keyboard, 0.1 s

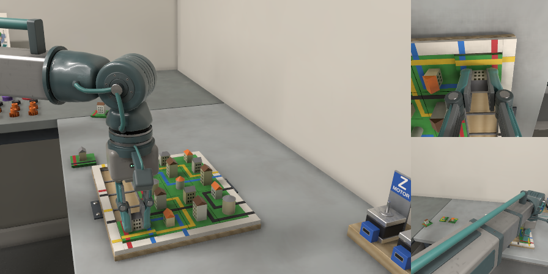R -105 364 535, 0 100 0, -93 0 -36, 16. Base. Camera 404, 1 38 93, 100 -2 0

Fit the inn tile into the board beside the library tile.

> f2 x16
